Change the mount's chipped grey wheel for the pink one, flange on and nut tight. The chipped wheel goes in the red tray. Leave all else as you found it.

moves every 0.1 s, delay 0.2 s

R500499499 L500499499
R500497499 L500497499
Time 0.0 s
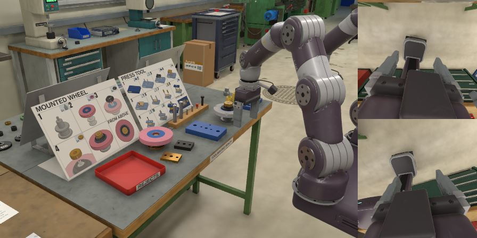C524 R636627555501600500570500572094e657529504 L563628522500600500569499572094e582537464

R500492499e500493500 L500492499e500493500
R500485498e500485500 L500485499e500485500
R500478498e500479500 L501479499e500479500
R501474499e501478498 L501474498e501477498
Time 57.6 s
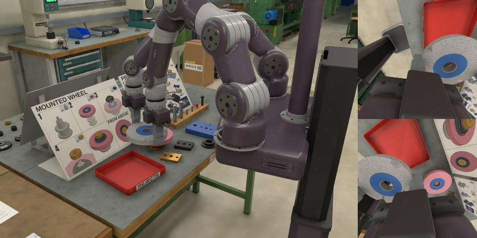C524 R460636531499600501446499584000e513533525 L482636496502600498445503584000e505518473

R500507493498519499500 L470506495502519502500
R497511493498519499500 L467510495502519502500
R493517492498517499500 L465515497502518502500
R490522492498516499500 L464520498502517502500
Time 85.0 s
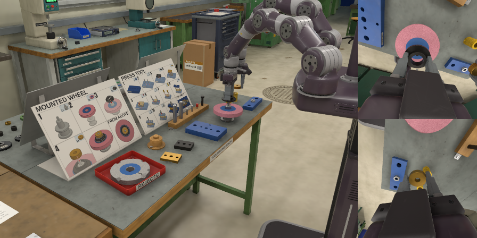C524 R581648676500600500400500505043e612534650 L563647636500600500539500592047e589546588

R501498498500476500500 L500505498
R501499498500469500500 L501508498
R501499499501472500500 L501512498
R500498499501480500500 L501515499
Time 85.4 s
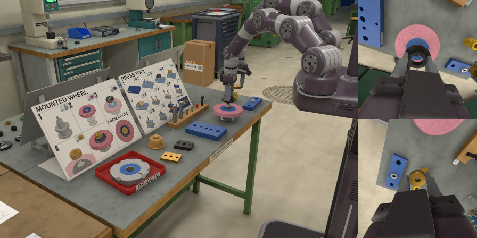C524 R580648676500600500401500485043e612534650 L563649636500600500538500592047e589546589

R500498498500491500500 L500515499
R500498498500497500500 L500512499
L501511498
L501509498
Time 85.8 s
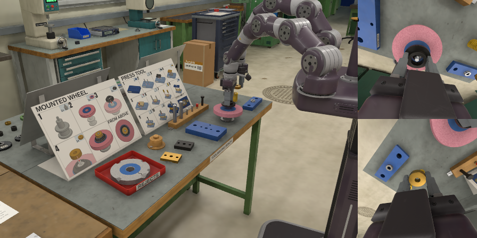C524 R580648676501600500410501456043e612534650 L563656636500600500538500592047e588552590

R501498499 L501506499
L500502499
hold
hold
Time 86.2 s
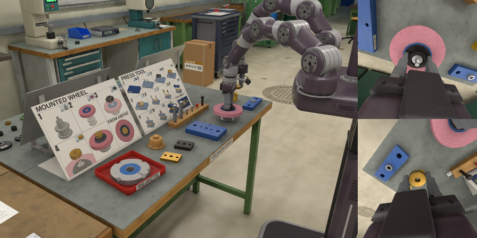C524 R580648676500600500410501456043e612534650 L563659636500600500538500592047e588554591

hold
L500502498500500501515
hold
L501501498
